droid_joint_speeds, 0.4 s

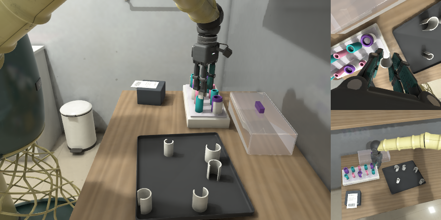R joints 128 24 48 97 125 66 -77, 766 -77 177, -1 0 -100, -79 -62 1, 27. Torso joints 555. Base. Camera 488 -894 526, 15 87 -47, 99 -17 0

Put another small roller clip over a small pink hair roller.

[-0.21, -0.37, 0.14, -0.50, 0.11, 0.12, -0.15, 0.85, 0.000, 0.000, 0.000, 0.000]
